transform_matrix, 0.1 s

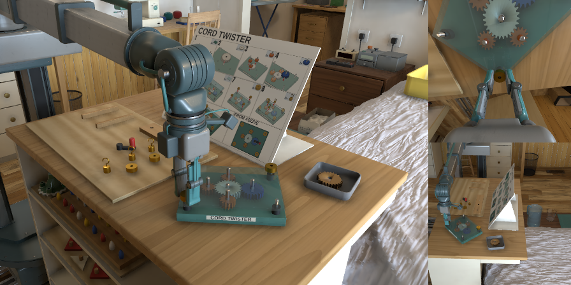R 936 -21 57, 0 0 -100, 99 -14 0, 23. Base. Camera 1342 -390 430, -61 66 -44, 73 69 2
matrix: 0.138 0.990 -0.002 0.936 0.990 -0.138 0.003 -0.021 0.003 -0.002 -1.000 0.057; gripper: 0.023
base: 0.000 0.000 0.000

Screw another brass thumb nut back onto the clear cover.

matrix: 0.468 0.884 -0.009 0.936 0.884 -0.468 0.001 -0.021 -0.003 -0.008 -1.000 0.057; gripper: 0.001
